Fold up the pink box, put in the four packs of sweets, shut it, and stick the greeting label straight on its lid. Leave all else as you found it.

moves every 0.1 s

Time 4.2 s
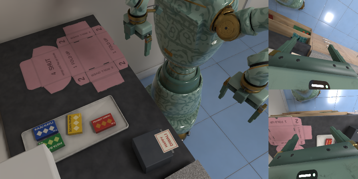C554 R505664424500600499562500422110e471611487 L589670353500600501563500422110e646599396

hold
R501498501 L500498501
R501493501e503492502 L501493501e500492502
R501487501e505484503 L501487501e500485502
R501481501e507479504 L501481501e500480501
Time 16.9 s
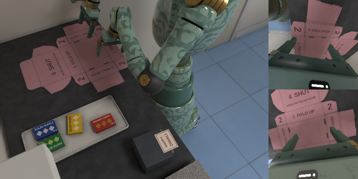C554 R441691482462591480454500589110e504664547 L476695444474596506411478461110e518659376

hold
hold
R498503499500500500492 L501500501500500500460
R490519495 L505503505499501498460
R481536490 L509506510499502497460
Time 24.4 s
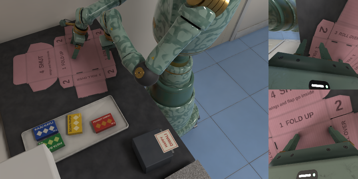C554 R422717474457590491480500598102e498662527 L480706449500600500404500471044e514661385

L497500500
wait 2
L499501500
hold
L500501504
R502512502 L507505524e500507520
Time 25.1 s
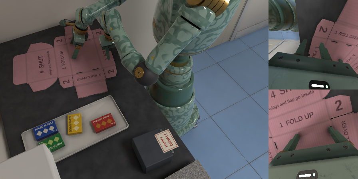C554 R422717474457590491480500598102e498662527 L479706450500600500404500471044e513661386

L513510545e500511537
L513520547
L508529537
L503526519
L500518506
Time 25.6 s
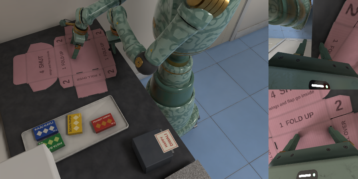C554 R422717474457590491480500598102e498662527 L485717469500600499404500471044e515666403

L496510499
L492505497501501500500
L489502497
L488502497
L491501498
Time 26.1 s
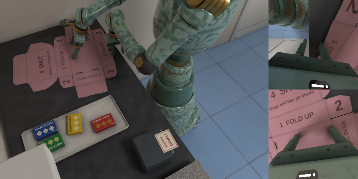C554 R422717474457590491480500598102e498662527 L483720468501600501404501472042e515666403

L491500498
L492496498
R502512502 L493492498
L492487498
L491483498
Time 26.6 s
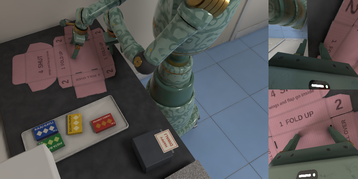C554 R422717474457590492480500598102e498662527 L481716468501600500404501472043e513665403

L489482498
L487482497
L485483494
L484485490
L484488486
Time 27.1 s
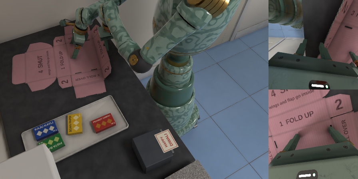C554 R422717474457590492481500598102e498662527 L476708466501600501404501472044e509661401

L484491482
L479495476499500501500
L474500471
L473506472e501499490
L473511476
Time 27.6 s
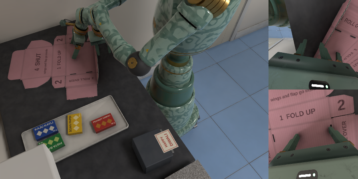C554 R423717473457590492481500598102e499662527 L466706454500600501404501473044e507659395

L475515484
L477518489499499501500
L483521493
L488521494
L494515496
